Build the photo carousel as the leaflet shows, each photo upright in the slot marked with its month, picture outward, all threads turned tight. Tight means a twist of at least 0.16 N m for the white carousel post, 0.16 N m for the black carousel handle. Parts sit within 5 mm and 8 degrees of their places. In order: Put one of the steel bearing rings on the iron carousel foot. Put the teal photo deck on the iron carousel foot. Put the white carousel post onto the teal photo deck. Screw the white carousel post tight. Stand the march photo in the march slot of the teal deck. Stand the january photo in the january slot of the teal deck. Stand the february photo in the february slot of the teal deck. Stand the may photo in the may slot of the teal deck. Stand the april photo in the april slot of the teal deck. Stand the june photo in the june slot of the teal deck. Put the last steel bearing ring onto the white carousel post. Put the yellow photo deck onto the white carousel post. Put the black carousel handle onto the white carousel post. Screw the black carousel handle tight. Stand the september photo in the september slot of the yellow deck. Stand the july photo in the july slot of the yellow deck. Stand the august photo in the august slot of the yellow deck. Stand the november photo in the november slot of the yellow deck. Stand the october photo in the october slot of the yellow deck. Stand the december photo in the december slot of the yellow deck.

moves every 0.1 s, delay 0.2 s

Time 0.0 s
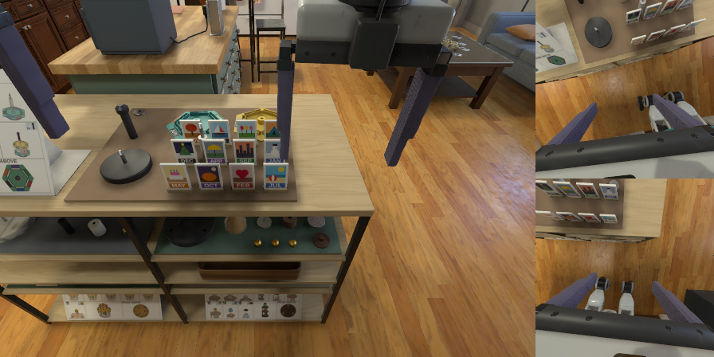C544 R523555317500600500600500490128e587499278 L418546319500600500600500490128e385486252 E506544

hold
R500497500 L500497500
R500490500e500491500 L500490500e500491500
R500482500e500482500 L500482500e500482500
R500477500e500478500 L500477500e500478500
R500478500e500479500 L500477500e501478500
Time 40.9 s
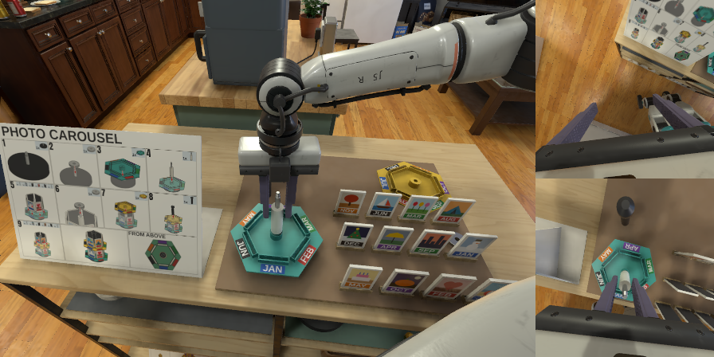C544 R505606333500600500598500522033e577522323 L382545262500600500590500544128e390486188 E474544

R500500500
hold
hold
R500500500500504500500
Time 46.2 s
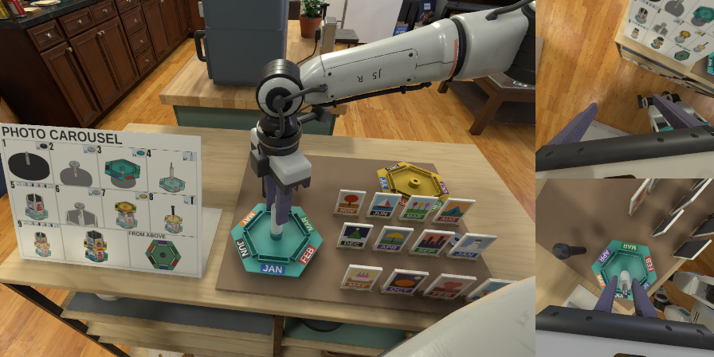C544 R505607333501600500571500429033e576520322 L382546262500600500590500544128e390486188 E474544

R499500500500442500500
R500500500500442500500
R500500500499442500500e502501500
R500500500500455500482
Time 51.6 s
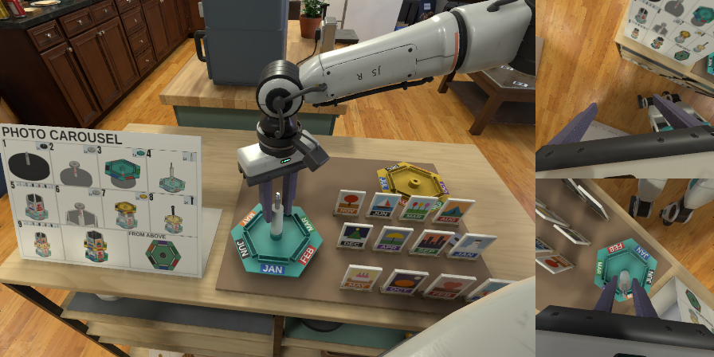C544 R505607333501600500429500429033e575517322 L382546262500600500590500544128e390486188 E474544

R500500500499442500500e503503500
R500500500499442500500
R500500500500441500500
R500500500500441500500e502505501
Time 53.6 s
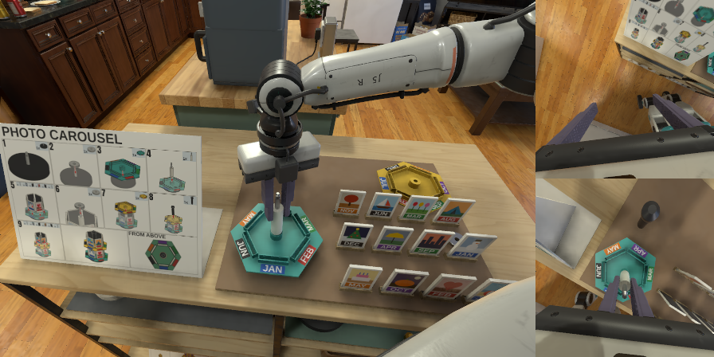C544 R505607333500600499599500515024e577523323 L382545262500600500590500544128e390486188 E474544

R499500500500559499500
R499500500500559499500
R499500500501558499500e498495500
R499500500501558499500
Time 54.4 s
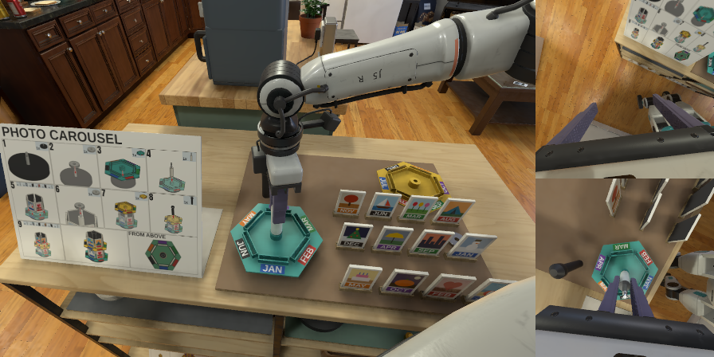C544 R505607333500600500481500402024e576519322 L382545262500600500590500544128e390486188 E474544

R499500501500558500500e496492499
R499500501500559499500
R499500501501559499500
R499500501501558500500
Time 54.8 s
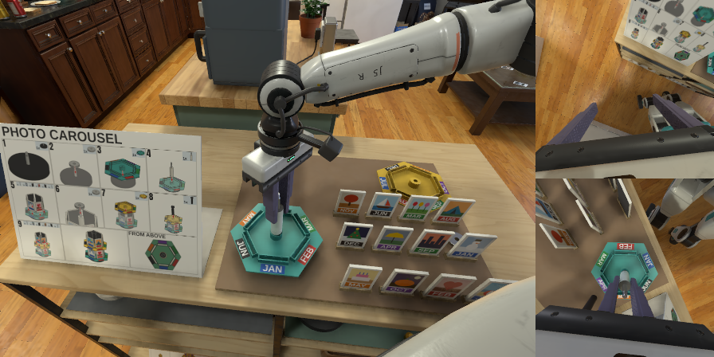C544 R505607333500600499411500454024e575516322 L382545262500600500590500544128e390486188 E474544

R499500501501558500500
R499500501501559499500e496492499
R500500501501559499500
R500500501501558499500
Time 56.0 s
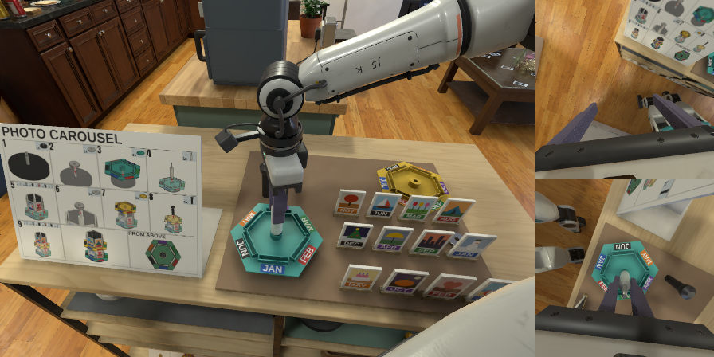C544 R505607333500600500483500598024e573510320 L382545262500600500590500544128e390486188 E474544

hold
hold
hold
R501500499
R501500499500495500500
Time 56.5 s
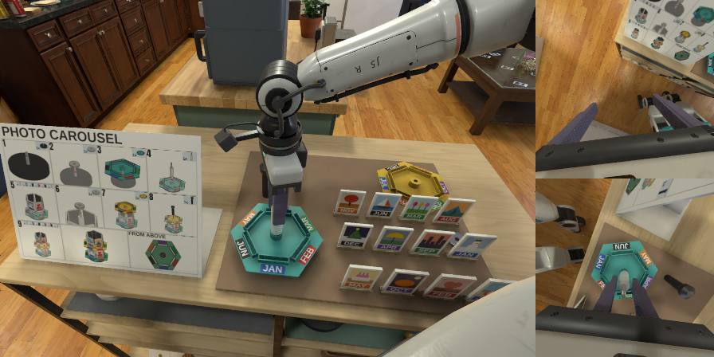C544 R505607333500600500483500598033e572510320 L382545262500600500590500544128e390486188 E474544

R500500499500475500500
R500500500500453500500
R500500500500443500500
R500500500499442500500e503504501
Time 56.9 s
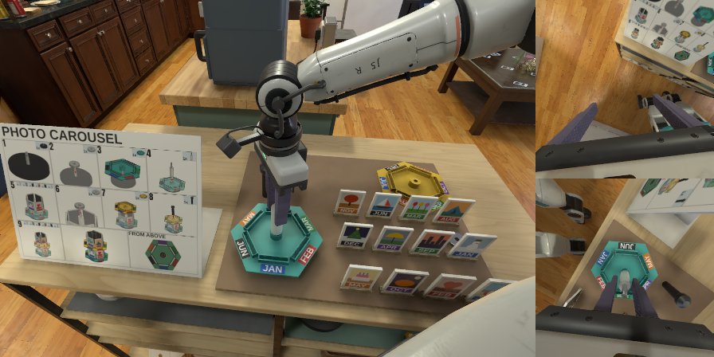C544 R505607333500600500438500579033e573512321 L382545262500600500590500544128e390486188 E474544

R500500500499442500500
R500500500500441500500
R500500500500441501500
R500500500500442501500e503503500
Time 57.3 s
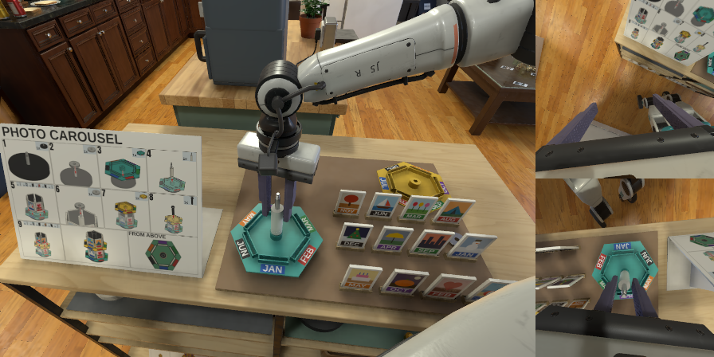C544 R505607333501600500400501500033e574515322 L382546262500600500590500544128e390486188 E474544

R500500500500442500500
R500500500500441500500
R500500501500441500500
R500500500499442500500
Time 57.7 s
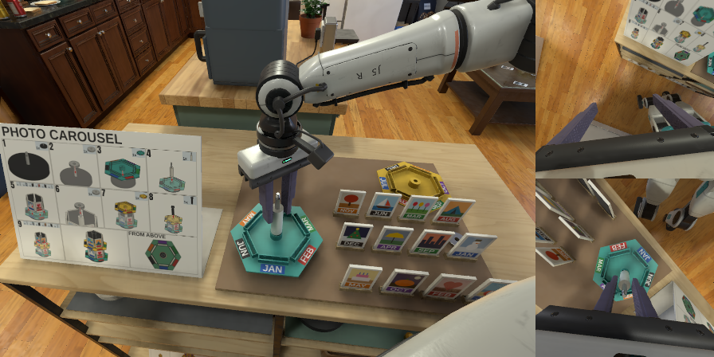C544 R505607333501600500429500429033e575517322 L382545262500600500590500544128e390486188 E474544

R500500500499442500500e500504501
R500501500500442500500
R500500500500441501500
R500500500499441500500e502502500
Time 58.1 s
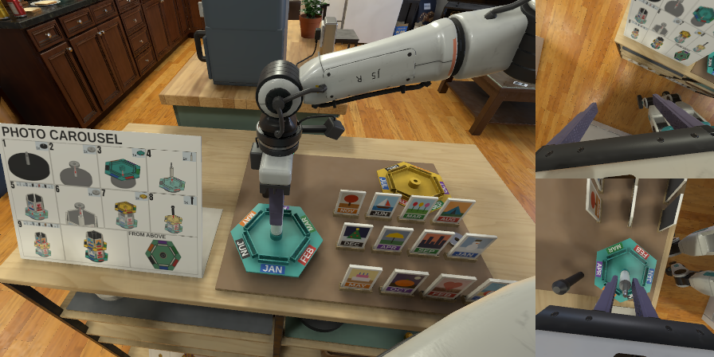C544 R505607333501600500511500401033e576520322 L382546262500600500590500544128e390486188 E474544

R500500500499442500500
R499500500500442500500
R500500500500442500500e502502500
R501500500500441500500
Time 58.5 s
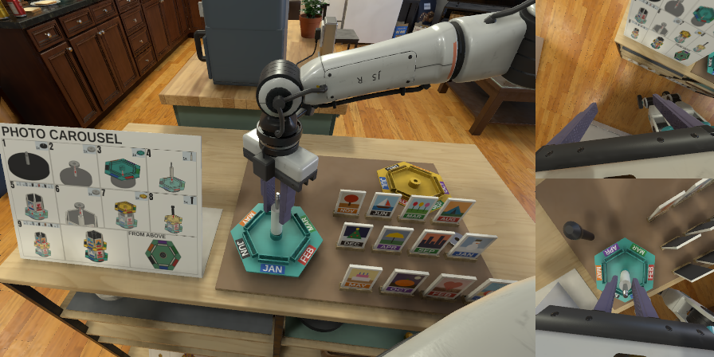C544 R505607333500600500585500447033e577521323 L382545262500600500590500544128e390486188 E474544

R500500500500441500500
R500500500499446500482
R500500500499467500500
R500500500500489500500e499497500
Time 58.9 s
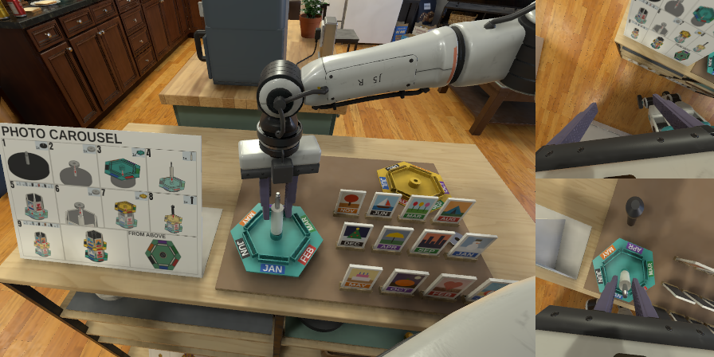C544 R505607333500600500595500531033e577523323 L382545262500600500590500544128e390486188 E474544

hold
hold
hold
R500500500500504500500
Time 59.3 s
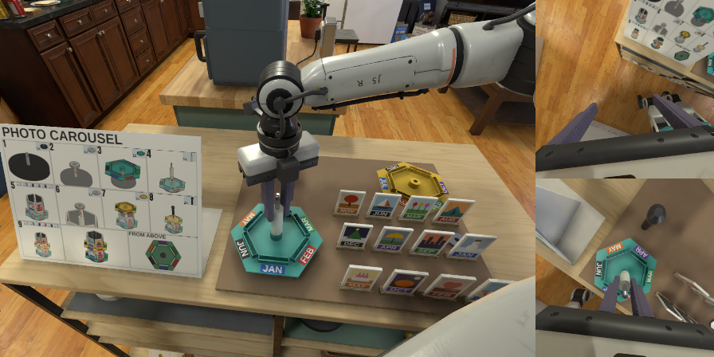C544 R505607333500600499592500540024e577523323 L382546262500600500590500544128e390486188 E474544

R500500500500525500500
R500500500500547500500
R500500500501556500500e497497500
R500500500501558499500
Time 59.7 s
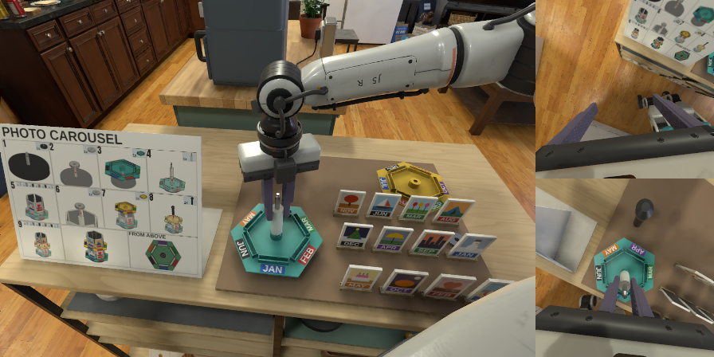C544 R505607333500600499600500493024e577523323 L382546262500600500590500544128e390486188 E474544

R499500500500559499500e497496500
R499500500500559500500
R499500500500558500500e497494499
R499500500500558499500
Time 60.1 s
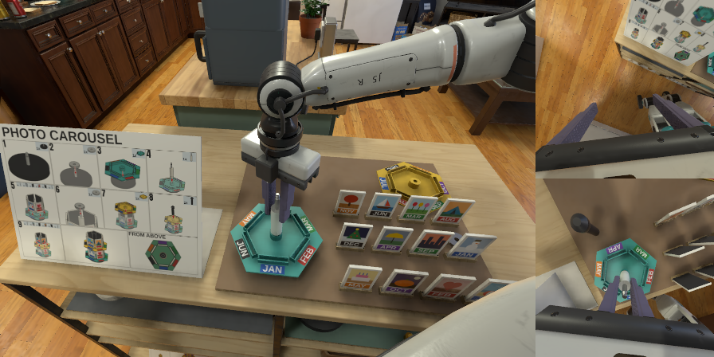C544 R505607333500600500556500417024e577521322 L382546262500600500590500544128e390486188 E474544

R499500500500559499500
R499500500500559500500
R499500500500558500500e496495500
R499500501500558499500
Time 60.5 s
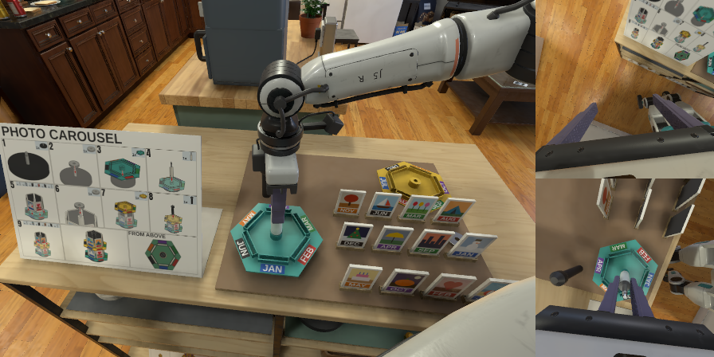C544 R505607333500600499470500404024e576519322 L382545262500600500590500544128e390486188 E474544

R499500501500559499500
R499500501501559499500e496493499
R499500501501558499500
R499500501501558499500
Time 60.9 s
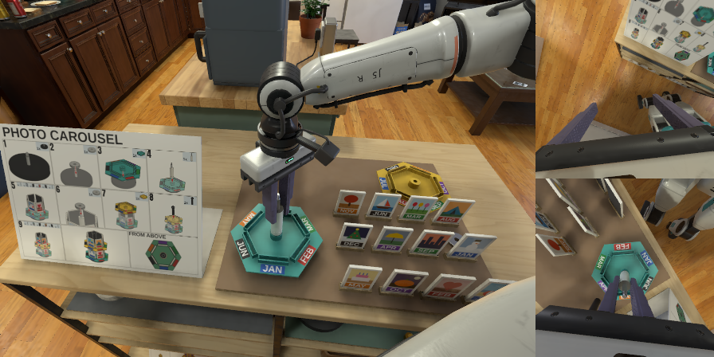C544 R505607333500600499407500464024e575517322 L382546262500600500590500544128e390486188 E474544

R499500501501559500500e496493499
R500500501501559499500
R500500501501558499500
R500500501501558499500e497491498
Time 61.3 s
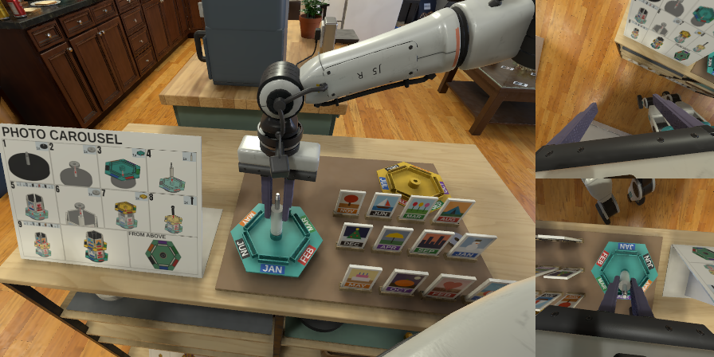C544 R505608333500600499414500550024e574514321 L382546262500600500590500544128e390486188 E474544

R500500501500559499500
R500500501500555499500
R500500501500535500500
R499500500500513500500
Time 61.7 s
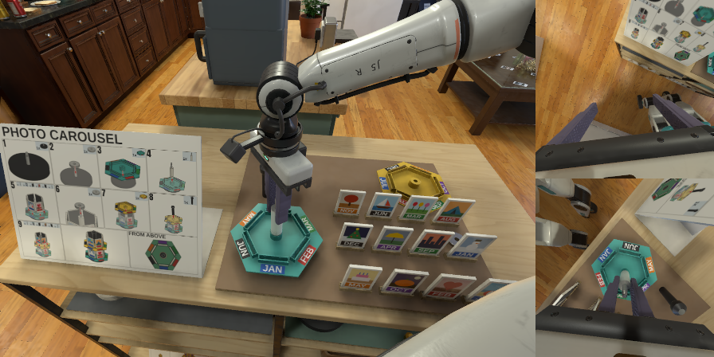C544 R505607333500600500471500596025e573511321 L382546262500600500590500544128e390486188 E474544

hold
hold
R499500500500500500510
R499500500500500500509
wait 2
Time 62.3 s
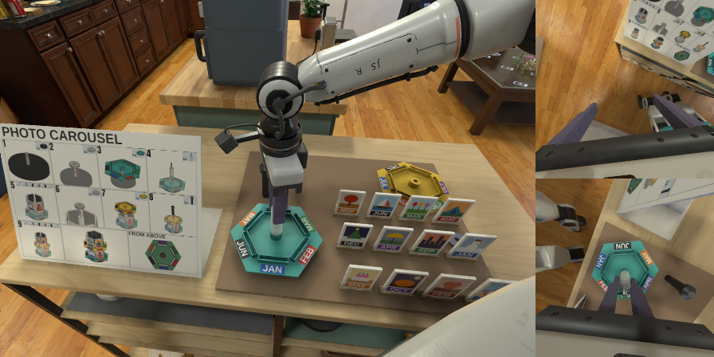C544 R505607333500600500482500598024e573511321 L382545262500600500590500544128e390486188 E474544

hold
hold
R501500500500496500500
R501500500500476500500
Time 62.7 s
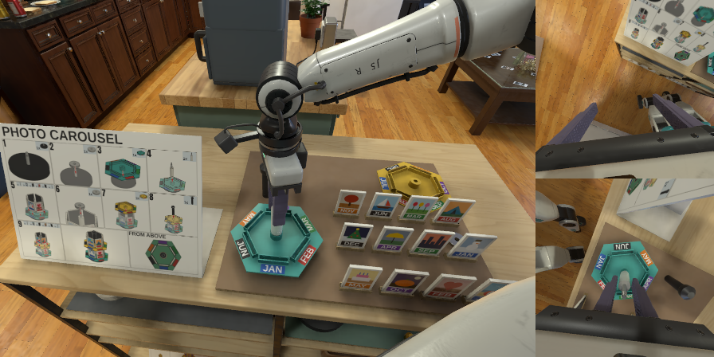C544 R505607333500600500481500598033e573511321 L382546262500600500590500544128e390486188 E474544

R500500500500458500482e501503501
R500500500500469500500
hold
hold
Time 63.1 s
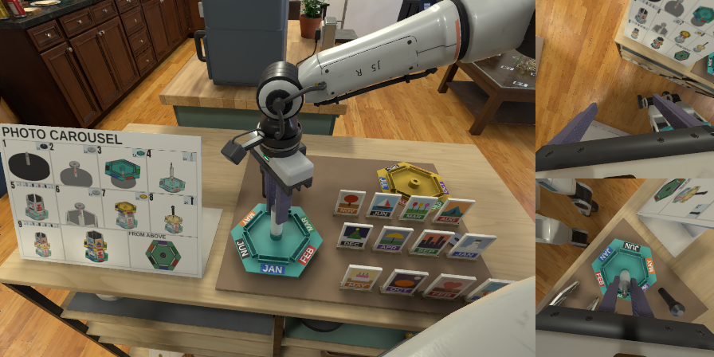C544 R505608333500600500443500582024e573512321 L382546262500600500590500544128e390486188 E474544

R500500501500503500500
R500500501500524500500
R500500500500543500500
R499500500500532500500
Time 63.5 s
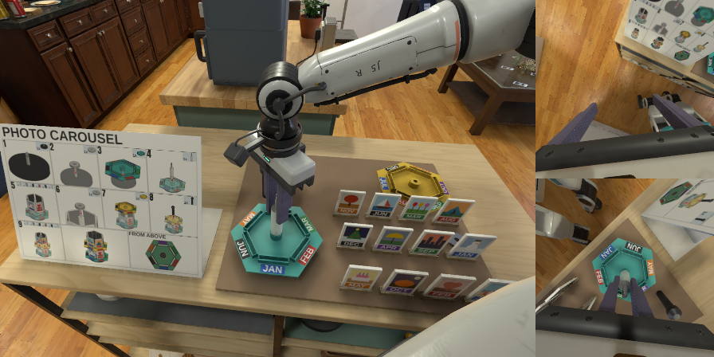C544 R505608333500600500463500593025e573512321 L382546262500600500590500544128e390486188 E474544

R499500500500512500500
hold
hold
R500500501500501500516
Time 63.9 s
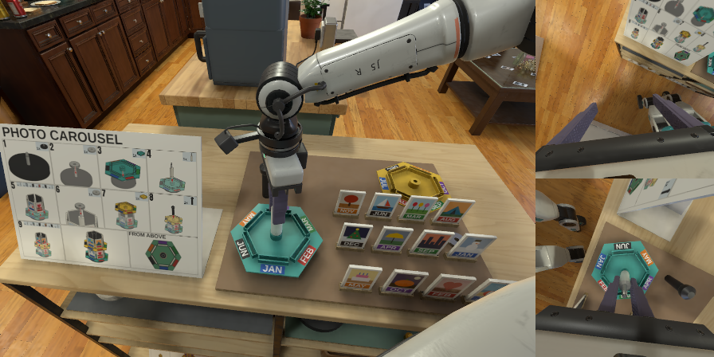C544 R505608333500600500482500598024e573511321 L382546262500600500590500544128e390486188 E474544

hold
hold
hold
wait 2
R500494499
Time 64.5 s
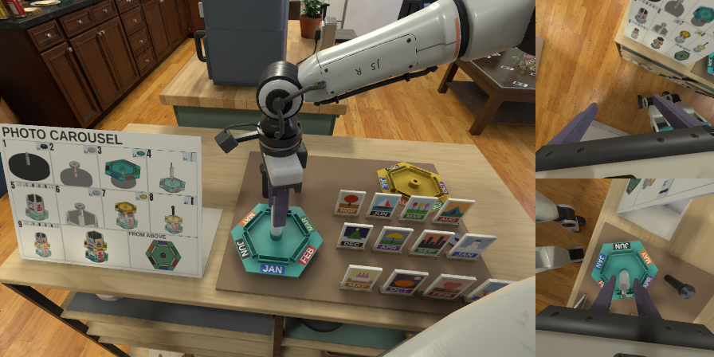C544 R505608333500600500483500598040e573511321 L382546262500600500590500544128e390486188 E474544

R500484499
R504477501
R512478502
R524484504500500500497e524494490
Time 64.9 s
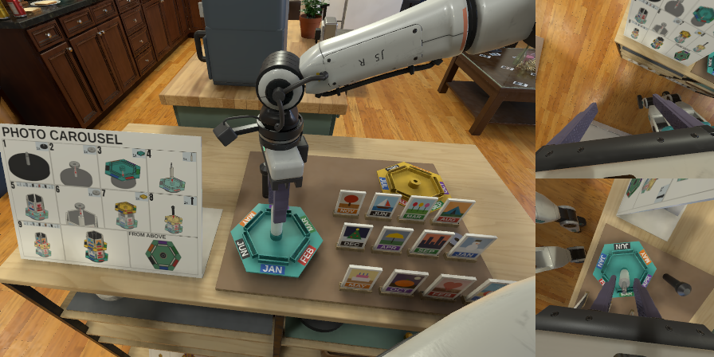C544 R506600333500600500483500598040e575509319 L382546262500600500590500544128e390486188 E474544

R539492507500502500500
R548499509499504500500e544514486
R550503509499505500500e545524485
R550506509500506499500e543528483
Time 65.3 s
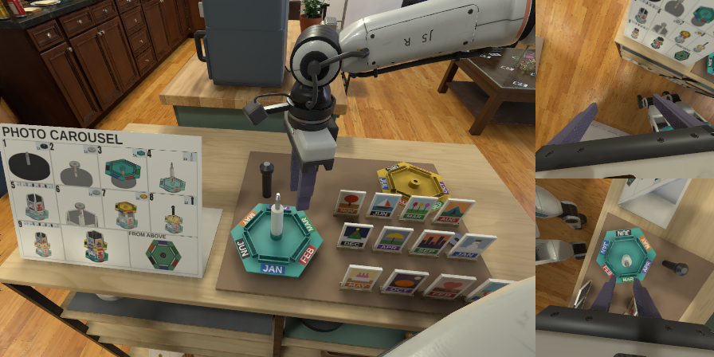C544 R521597336499600500485500599040e591511314 L382546262500600500590500544128e390486188 E474544

R549507509501506499489e540530480
R550507509500506499487
R550508509500506499500
R549508510500507499500
